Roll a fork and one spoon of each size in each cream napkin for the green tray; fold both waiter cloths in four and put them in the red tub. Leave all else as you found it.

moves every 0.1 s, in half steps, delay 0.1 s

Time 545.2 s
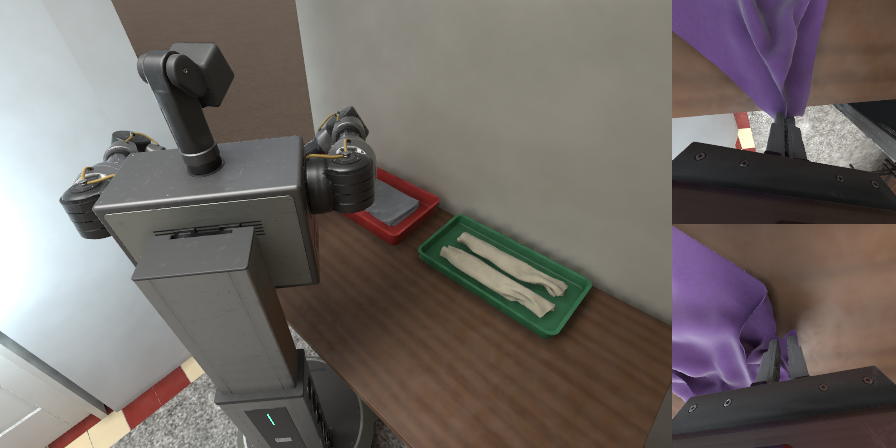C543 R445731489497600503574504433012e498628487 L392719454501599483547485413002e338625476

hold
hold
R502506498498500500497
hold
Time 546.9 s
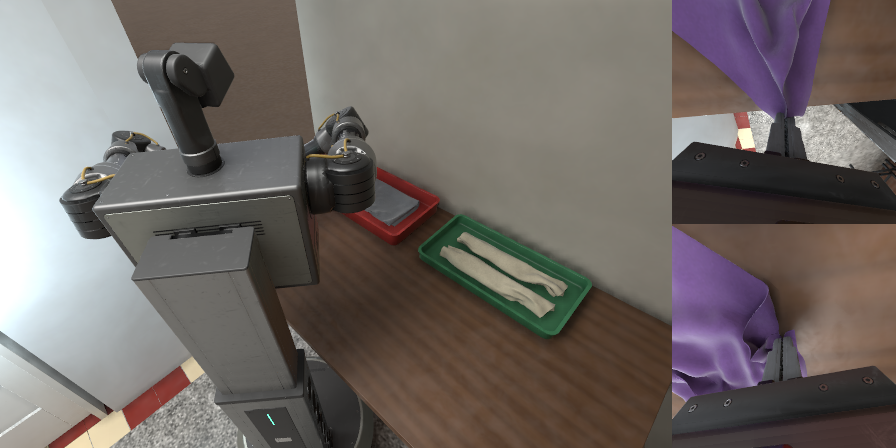C543 R445731489497600503574504433001e497628487 L392719454501599483547485413002e338625476

hold
hold
hold
hold
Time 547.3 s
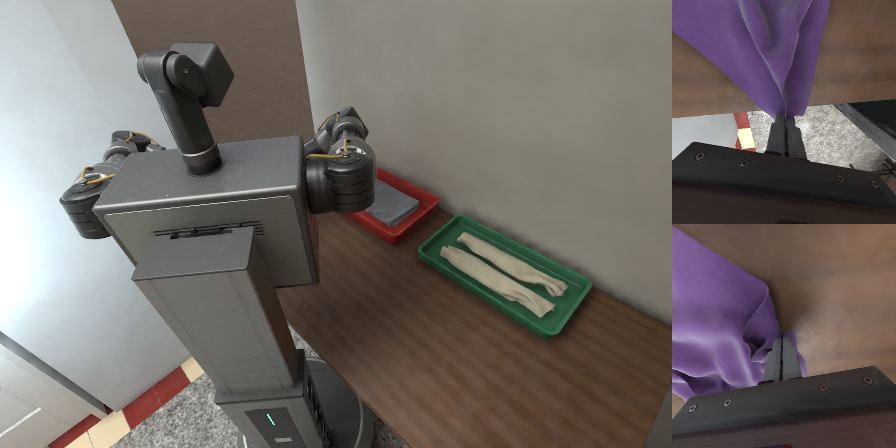C543 R445731489497600503574504433001e497628487 L392719454501599483547485413002e338625476

hold
hold
hold
hold
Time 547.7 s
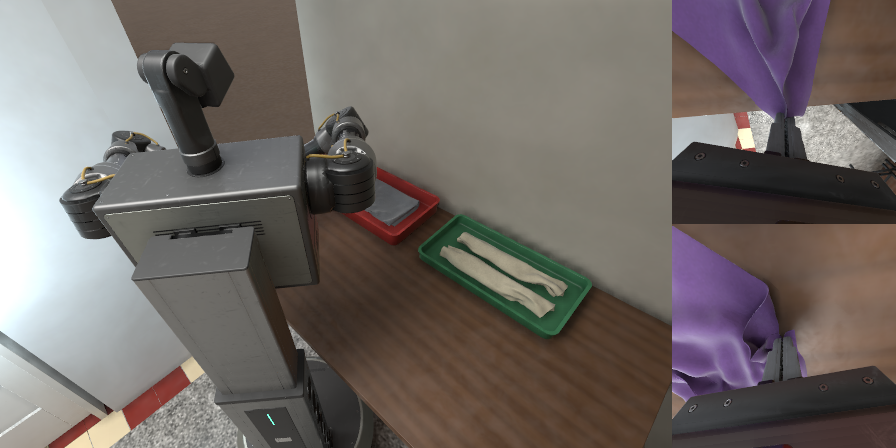C543 R445731489497600503574504433001e497628487 L392719454501599483547485413002e338625476

hold
hold
hold
hold
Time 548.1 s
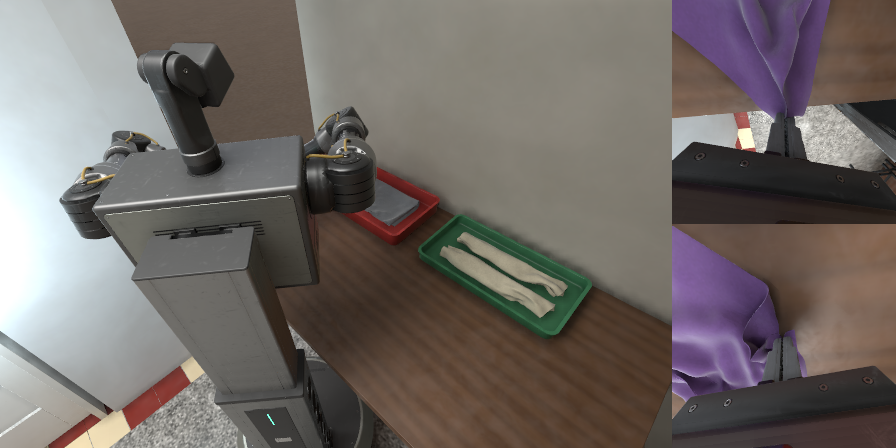C543 R445731489497600503574504433001e497628487 L392719454501599483547485413002e338625476

hold
hold
hold
hold
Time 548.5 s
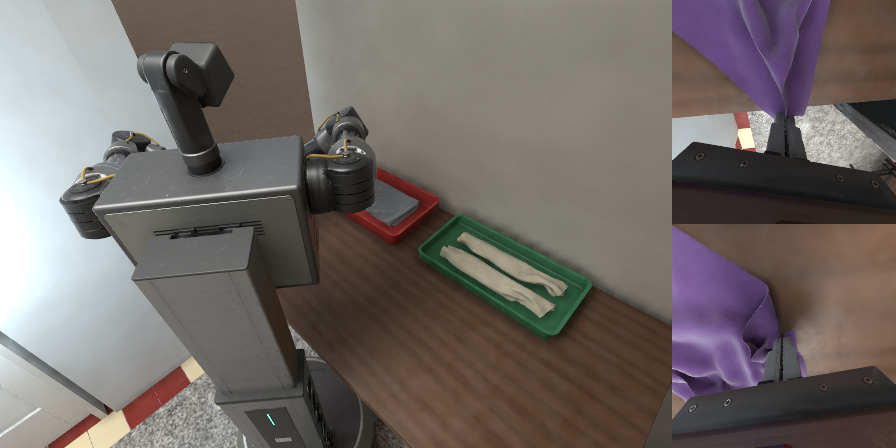C543 R445731489497600503574504433001e497628487 L392719454501599483547485413002e338625476

hold
hold
hold
hold
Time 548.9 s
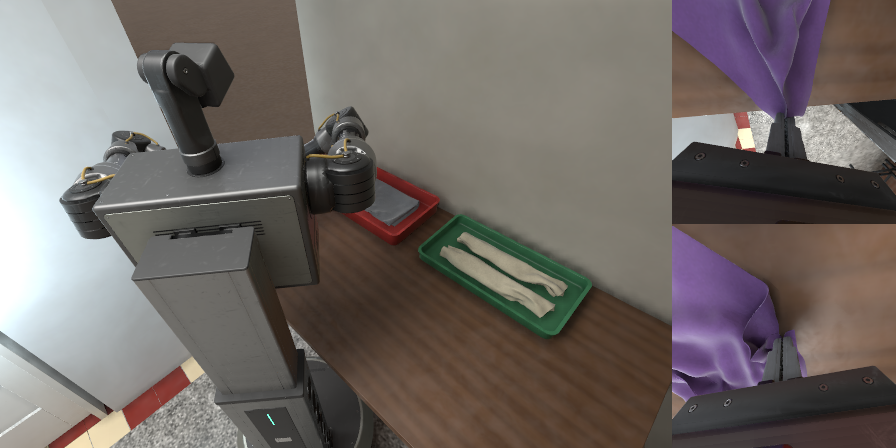C543 R445731489497600503574504433001e497628487 L392719454501599483547485413002e338625476

hold
hold
hold
hold
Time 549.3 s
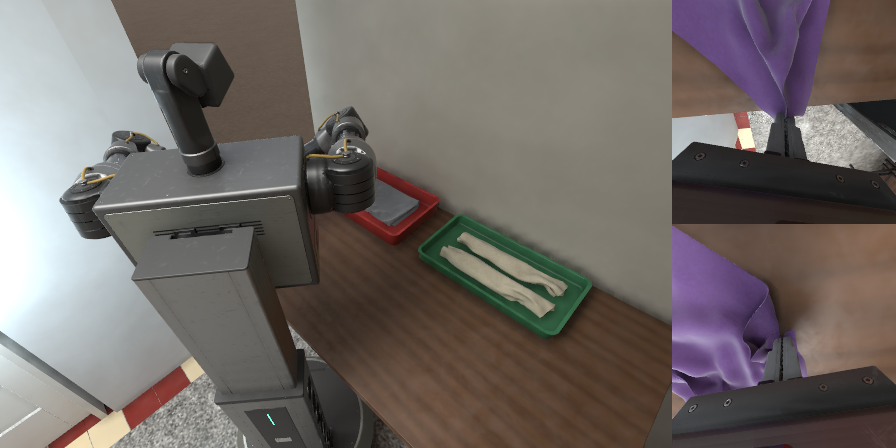C543 R445731489497600503574504433001e497628487 L392719454501599483547485413002e338625476

hold
hold
hold
hold
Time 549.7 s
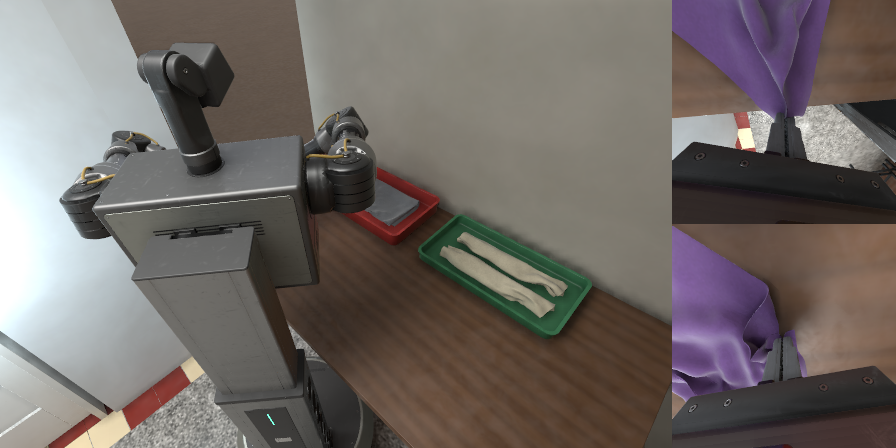C543 R445731489497600503574504433001e497628487 L392719454501599483547485413002e338625476

hold
hold
hold
hold
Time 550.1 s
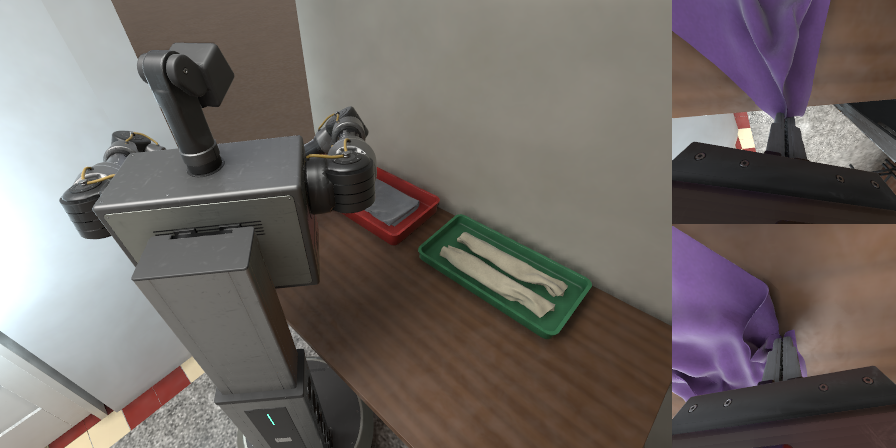C543 R445731489497600503574504433001e497628487 L392719454501599483547485413002e338625476

hold
hold
hold
hold
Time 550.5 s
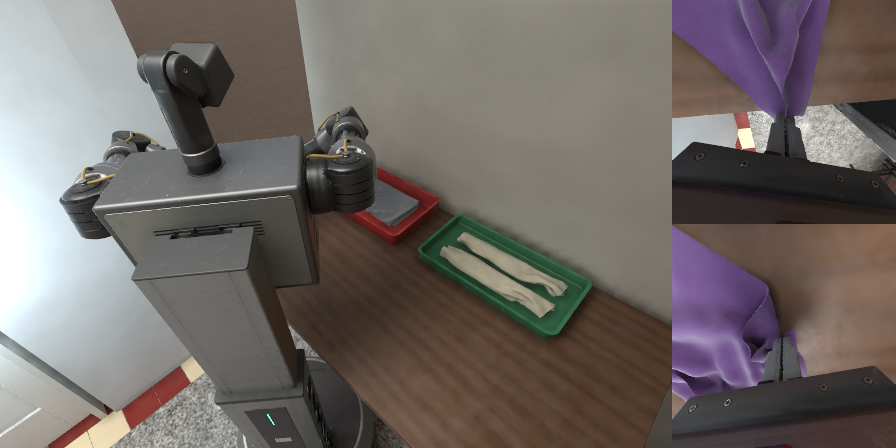C543 R445731489497600503574504433001e497628487 L392719454501599483547485413002e338625476

hold
hold
hold
hold
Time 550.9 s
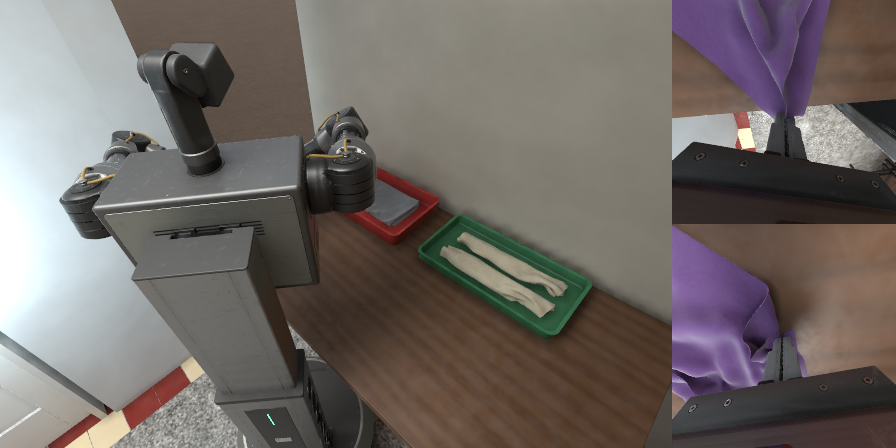C543 R445731489497600503574504433001e497628487 L392719454501599483547485413002e338625476

hold
hold
hold
hold
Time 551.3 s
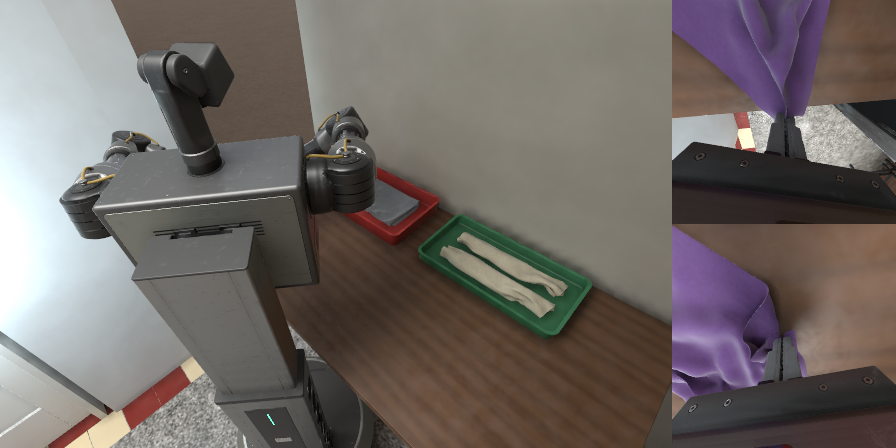C543 R445731489497600503574504433001e497628487 L392719454501599483547485413002e338625476

hold
hold
hold
hold
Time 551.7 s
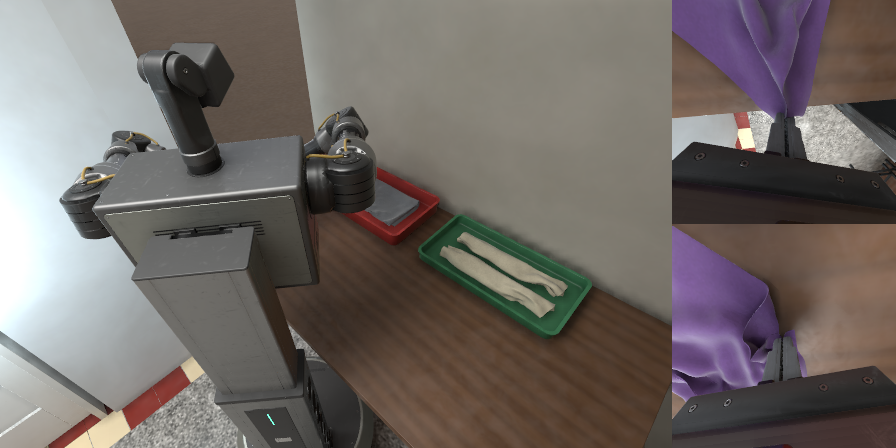C543 R445731489497600503574504433001e497628487 L392719454501599483547485413002e338625476

hold
hold
R500500500500500500500
hold
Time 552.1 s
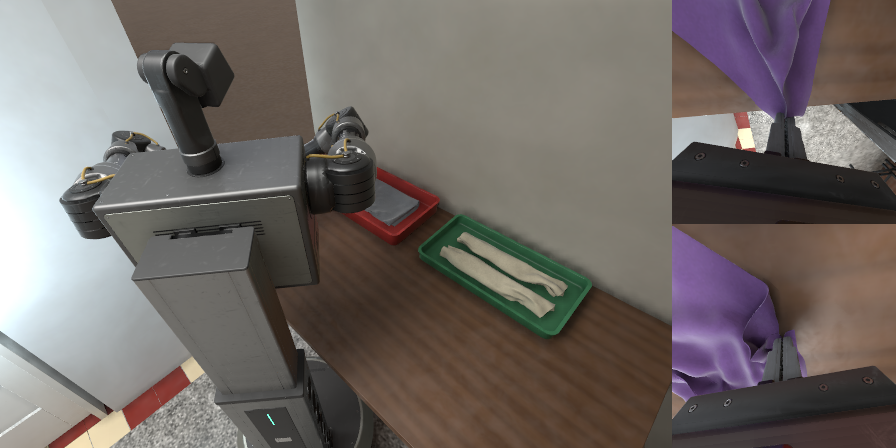C543 R445731489497600503574504433001e497628487 L392719454501599483547485413002e338625476

hold
hold
R500500500
R500500500
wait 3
R500500500500500500508
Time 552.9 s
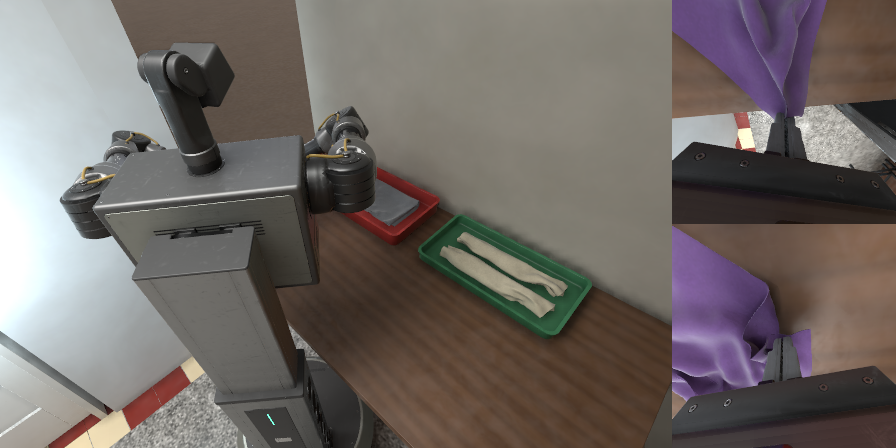C543 R445731489497600503574504433001e497628487 L392719454501599483547485413002e338625476

hold
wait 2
R500500500500500500495
hold
hold
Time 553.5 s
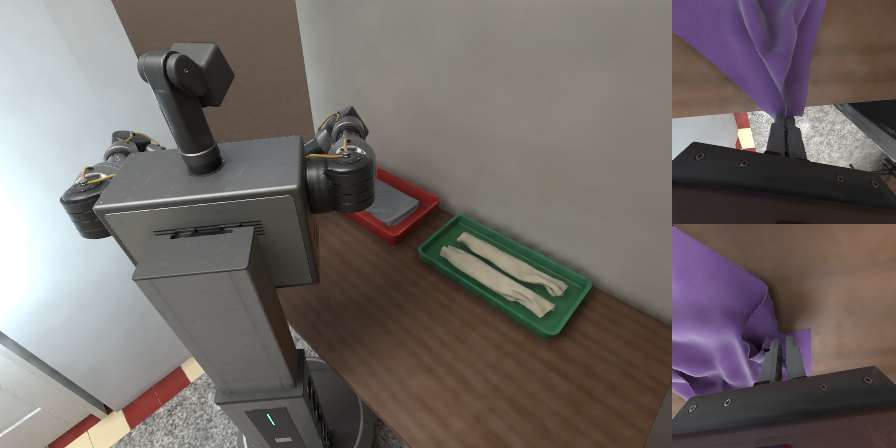C543 R445731489497600503574504433008e497627487 L392719454501599483547485413002e338625476

hold
hold
hold
hold
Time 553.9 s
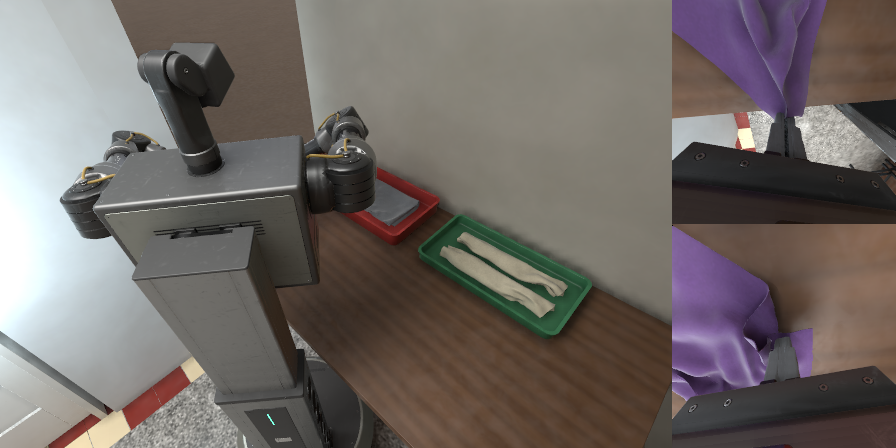C543 R445731489497600503574504433000e497627487 L392719454501599483547485413002e338625476

hold
hold
hold
hold
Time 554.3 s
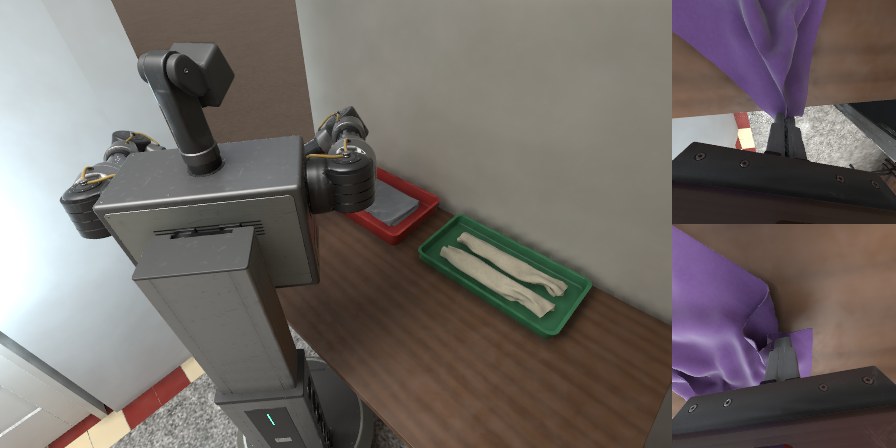C543 R445731489497600503574504433000e497627487 L392719454501599483547485413002e338625476

hold
hold
hold
hold
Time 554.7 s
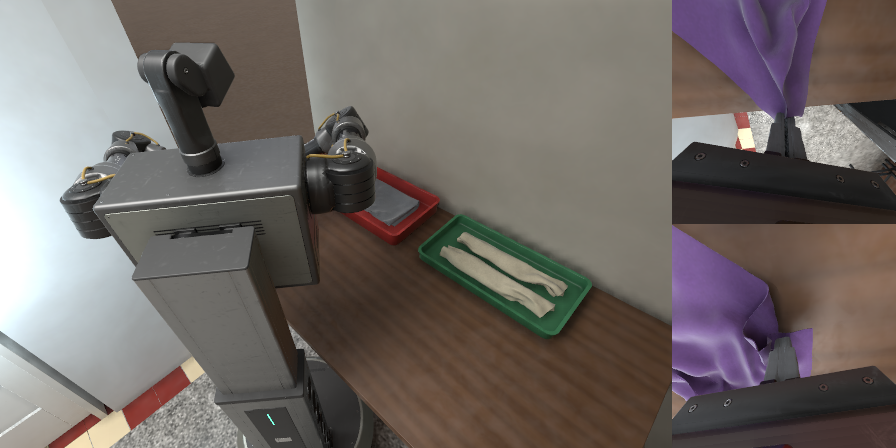C543 R445731489497600503574504433000e497627487 L392719454501599483547485413002e338625476

hold
hold
hold
hold
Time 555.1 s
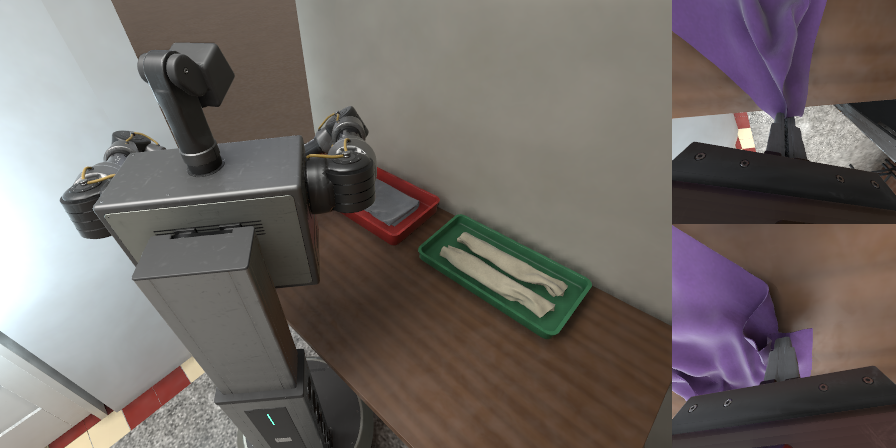C543 R445731489497600503574504433000e497627487 L392719454501599483547485413002e338625476

hold
hold
hold
hold
